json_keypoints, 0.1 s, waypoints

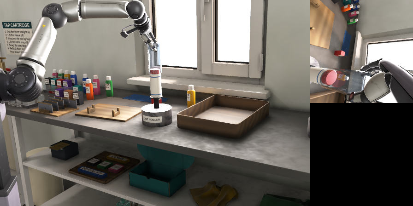R 315 -621 316, 3 -48 -88, 100 7 0, 48, tips 12 8 105, 17 68 106, 4 68 106, -11 63 102. Base. Camera -1156 -516 509, 96 -7 -28, -8 -100 -4
{"arm": {"points": [310.4, -563.3, 420.8, 280.7, -623.7, 315.8, 348.3, -618.6, 315.7], "thumb": [12.0, 7.6, 104.6], "index": [17.5, 68.1, 105.6], "middle": [3.6, 67.7, 105.5], "ring": [-10.7, 63.4, 102.0]}, "base": [0.0, 0.0, 0.000]}

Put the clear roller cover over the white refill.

{"arm": {"points": [310.4, -560.9, 382.6, 288.3, -623.4, 279.1, 341.4, -619.5, 279.1], "thumb": [12.4, 25.5, 102.6], "index": [17.5, 58.0, 104.3], "middle": [3.2, 61.9, 104.5], "ring": [-10.5, 62.0, 101.9]}, "base": [0.0, 0.1, 0.000]}
